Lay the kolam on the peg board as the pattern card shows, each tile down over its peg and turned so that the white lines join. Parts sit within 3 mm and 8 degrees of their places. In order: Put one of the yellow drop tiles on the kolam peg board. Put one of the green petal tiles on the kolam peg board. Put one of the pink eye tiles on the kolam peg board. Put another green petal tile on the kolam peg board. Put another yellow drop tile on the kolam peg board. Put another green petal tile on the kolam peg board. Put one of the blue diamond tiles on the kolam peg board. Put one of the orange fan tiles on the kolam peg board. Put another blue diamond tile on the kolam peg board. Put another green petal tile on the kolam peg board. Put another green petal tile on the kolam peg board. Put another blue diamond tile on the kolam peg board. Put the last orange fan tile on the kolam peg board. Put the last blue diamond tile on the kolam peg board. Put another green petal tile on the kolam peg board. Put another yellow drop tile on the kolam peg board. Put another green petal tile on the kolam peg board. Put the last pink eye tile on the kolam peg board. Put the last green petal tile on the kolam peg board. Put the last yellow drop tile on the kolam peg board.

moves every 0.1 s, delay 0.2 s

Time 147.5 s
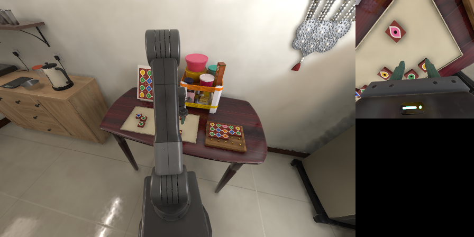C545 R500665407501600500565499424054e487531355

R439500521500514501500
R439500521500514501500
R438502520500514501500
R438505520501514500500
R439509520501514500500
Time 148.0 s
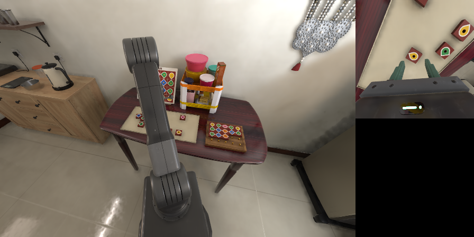C545 R466666419500600499543499410054e469537358

R440512519500514501500
R443514518500513501500
R449513517501512501500
R464510512501508501500
R479507507500505501500
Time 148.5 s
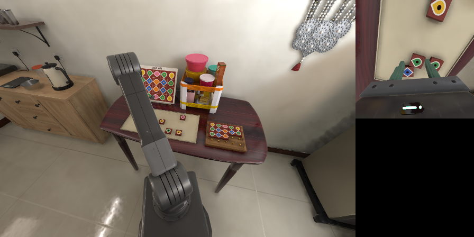C545 R433671430501600499518499402054e451551363

R491503503
hold
R501499499501500500500
hold
hold
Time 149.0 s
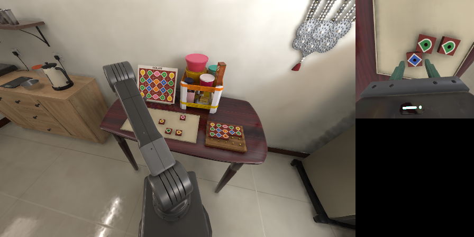C545 R421675433500600499509499400054e445559365

hold
hold
R502499500
R503499500
R503499499
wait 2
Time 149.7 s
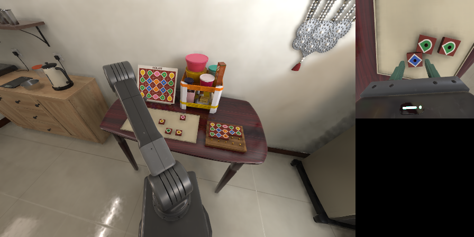C545 R422675434500600500509500400054e445559365

R501503499
R501507499
R501508500
R501506500
R501503499
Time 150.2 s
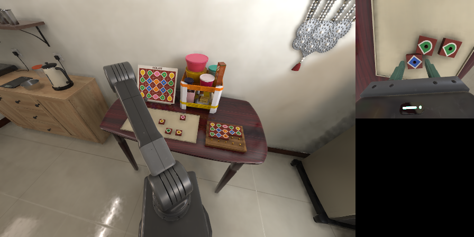C545 R422677433500600500509500400054e445559365

hold
hold
R500499499500500500480
hold
R501499500
hold
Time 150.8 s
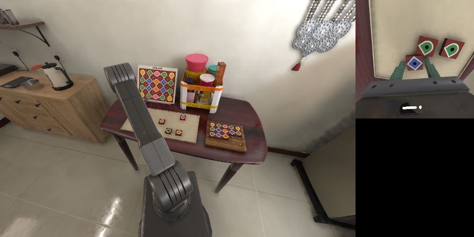C545 R422678433500600500509500400054e445561366

hold
hold
hold
hold
R501484499
R501470499
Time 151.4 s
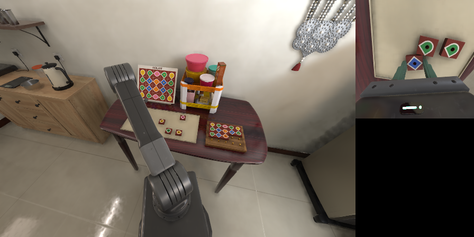C545 R422678434500600500509500400043e445561366

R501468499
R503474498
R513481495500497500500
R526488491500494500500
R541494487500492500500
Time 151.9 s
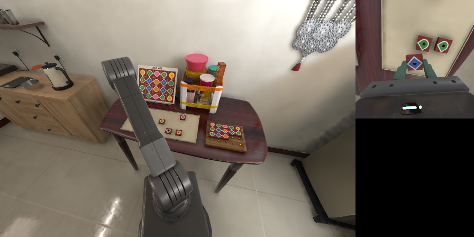C545 R423665433500600500510500400043e447554362

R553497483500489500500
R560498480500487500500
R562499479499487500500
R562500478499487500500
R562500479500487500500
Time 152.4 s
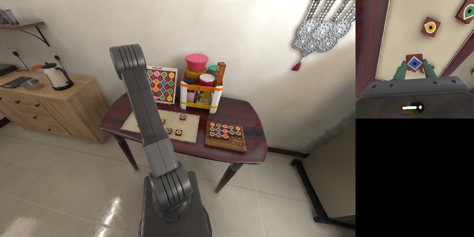C545 R448663425500600500529500404043e459542358

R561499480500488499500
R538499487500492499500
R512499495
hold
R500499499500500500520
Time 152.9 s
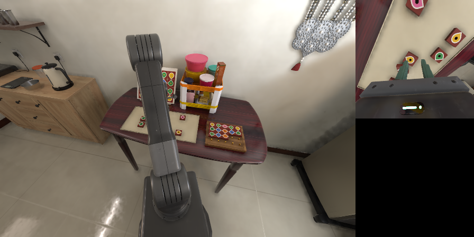C545 R475663416499600500547500412034e474534356

R497500500501500499500
R491501501502501497500
R481504503502502493500
R473506506503504488500
R467510508504504486500
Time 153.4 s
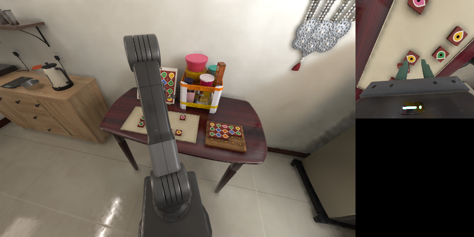C545 R472664417503600502546500411046e473534356

R466513508505504486500
R473513506504503489500
R482509503502502493500
R492505501501501496500
hold
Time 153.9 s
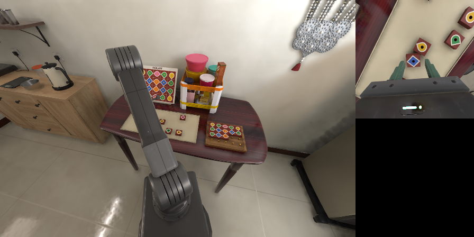C545 R457670421526596507540496408054e456543358

R501500499
hold
hold
R502502499
R504507500
R504510500
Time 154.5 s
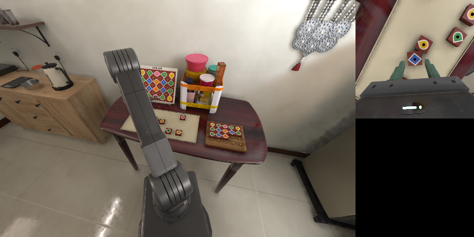C545 R455671421529596507539495408054e453545358

R504509500
R503507500
R503506500
R502504500
hold
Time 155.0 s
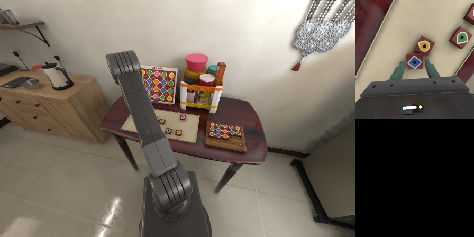C545 R457676421529596507539495408054e453548361

hold
R501499499501500500480
hold
R500499499
hold
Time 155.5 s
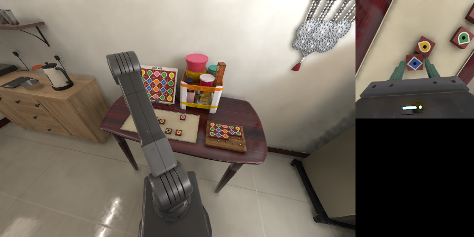C545 R457677421529595508539496408052e453549361

hold
hold
R501486499
R501473499
R501471499
R503476499
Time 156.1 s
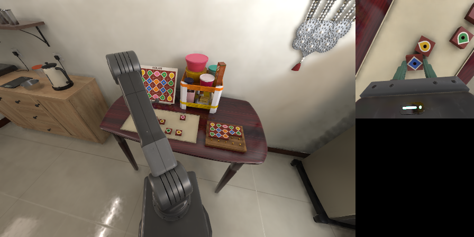C545 R457675421529595508539496408043e454547360

R512483496499498501500
R524489492499496502500
R538494488499493502500
R550498484499490503500
R556500481499489503500
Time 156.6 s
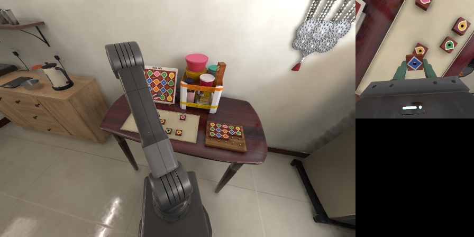C545 R462664420527596508542496409043e460539355

R558499481499488503500
R559499481498488503500
R559499480498488503500
R558500480498488503500
R558499481498489502500
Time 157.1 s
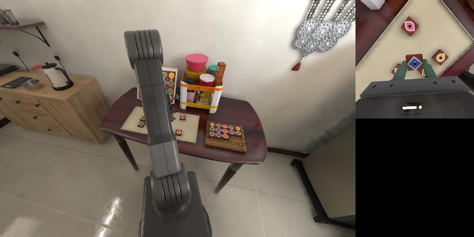C545 R492663411519598510560497420043e478530352

R558500481498489502500
R558499480498488502500
R559499480497488502500
R559499480497488502500
R558500480497488502500
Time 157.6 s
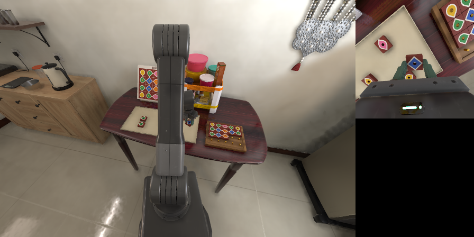C545 R524663400511599510577498436043e498527349

R558500480497488502500
R558501480497488502500
R558503480497488501500
R558506480496488501500
R557508480496489501500
